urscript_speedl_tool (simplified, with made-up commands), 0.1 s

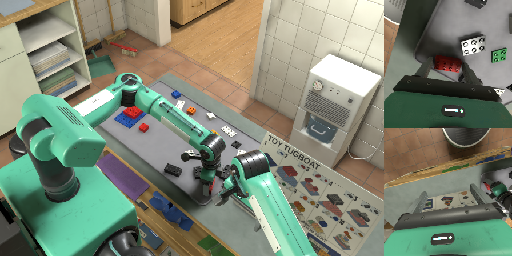R 145 903 540, 0 100 0, -69 0 72, 110. L 74 1133 800, -1 100 0, 29 0 96, 76. Base. Camera 1158, 1 72 69, 100 -1 0

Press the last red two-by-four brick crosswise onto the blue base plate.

right: speedl(in_tool([0.000, 0.000, 0.000, 0.00, 0.00, 0.00]), a=5)
right: rq_move(0)
left: speedl(in_tool([-0.003, -0.001, 0.003, -0.04, -0.05, -0.09]), a=5)
left: rq_move(138)
set_base([0.000, 0.000, 0.00])
